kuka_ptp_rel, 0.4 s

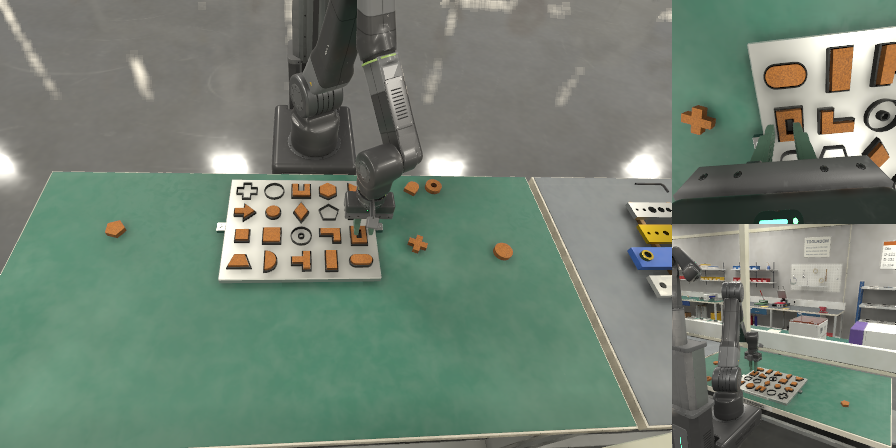R joints -26 31 106 0 43 27, 438 113 54, 0 0 -100, -2 -100 0, 26. Torso joints 421. Base. Camera 1004 -47 853, -59 9 -80, 6 100 7

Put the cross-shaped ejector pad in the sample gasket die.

PTP_REL {A1 -9.66, A2 2.90, A3 -7.42, A4 -0.12, A5 4.70, A6 23.04}
GRIP(62.6)
